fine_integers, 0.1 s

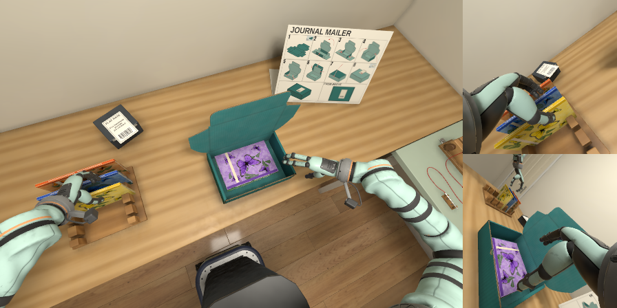R 429 -274 191, 31 30 -90, 64 64 43, 81, tips 12 -10 103, 18 88 105, 4 89 105. L 564 274 201, 4 -23 -97, -100 -4 -3, 44, tips 12 -11 105, 17 -68 106, 3 -68 105. Base. Camera 344 30 774, 31 -21 -93, -37 -93 9
42907,-27417,19137,11169,26851,5985,8060,1250,-1040,10304,1754,8803,10460,379,8933,10531,56365,27352,20074,21526,-20765,2876,4406,1246,-1121,10463,1728,-6799,10552,350,-6773,10547,0,0,0

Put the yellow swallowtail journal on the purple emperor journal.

42924,-27424,19127,11168,26852,5965,8060,1270,-972,10386,1750,8844,10405,400,8977,10554,57128,32218,20529,21301,-20476,2849,4436,1231,-1122,10466,1725,-6795,10554,348,-6768,10550,6,6,1
